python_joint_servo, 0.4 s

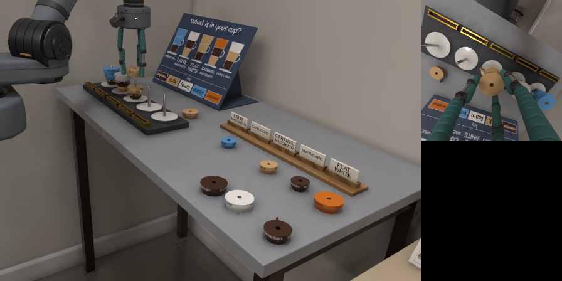R joints 12 -47 34 81 -21 76 -55, 553 208 121, 0 1 -100, -93 36 0, 57. Torso joints 739. Base. Camera -18 -987 444, 55 74 -39, 81 -58 5
arm.servo_j([0.212, -0.827, 0.592, 1.421, -0.368, 1.326, -0.965])
arm.gripper.move(0.057)
torso.move(0.739)
base.move(0.000, 0.000, 0.000)

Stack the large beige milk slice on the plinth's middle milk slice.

arm.servo_j([0.215, -0.830, 0.600, 1.426, -0.362, 1.309, -0.960])
arm.gripper.move(0.048)
